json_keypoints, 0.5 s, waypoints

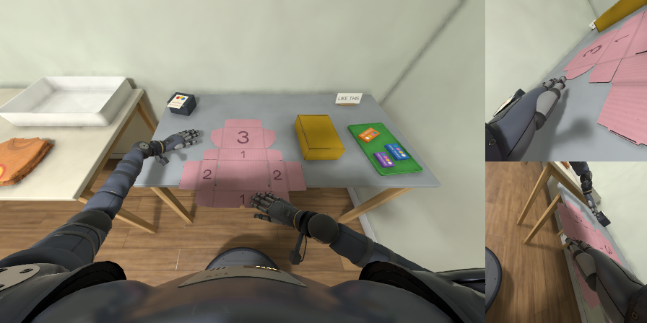R 299 -117 760, 14 0 -99, 60 79 9, 30, tips 56 104 75, 26 144 97, 4 153 102, -18 145 98, -39 121 88. L 643 282 749, 26 -23 -94, -74 58 -35, 30, tips 55 -104 75, 27 -144 97, 5 -153 101, -18 -145 98, -39 -121 87. Base. Head 0 55. Camera 121 0 1392, 57 0 -82, 0 -100 0
{"right": {"points": [282.6, -117.9, 878.9, 284.2, -137.1, 757.9, 314.2, -97.8, 762.3], "thumb": [55.7, 103.7, 74.9], "index": [26.5, 143.6, 96.6], "middle": [4.0, 153.0, 101.9], "ring": [-17.5, 144.8, 97.6], "little": [-39.3, 120.8, 88.0]}, "left": {"points": [610.9, 310.1, 861.6, 624.3, 296.6, 740.5, 661.0, 267.8, 758.0], "thumb": [55.0, -103.8, 74.6], "index": [27.0, -143.8, 96.6], "middle": [4.7, -153.4, 101.4], "ring": [-17.6, -145.0, 97.7], "little": [-39.2, -121.3, 87.5]}, "base": [0.0, 0.0, 0.000], "head": [0.000, 0.960]}

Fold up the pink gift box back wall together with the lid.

{"right": {"points": [271.7, -112.1, 874.5, 276.5, -129.2, 753.3, 304.6, -88.8, 758.8], "thumb": [55.6, 103.7, 74.8], "index": [26.4, 143.0, 97.2], "middle": [3.9, 153.1, 101.7], "ring": [-17.2, 144.8, 97.9], "little": [-40.1, 123.4, 84.8]}, "left": {"points": [634.4, 323.7, 841.5, 659.3, 300.1, 723.9, 690.9, 269.5, 747.3], "index": [27.0, -143.5, 95.7], "ring": [-17.9, -144.7, 97.9], "little": [-40.5, -124.1, 83.5]}, "base": [0.1, 0.0, 0.000]}
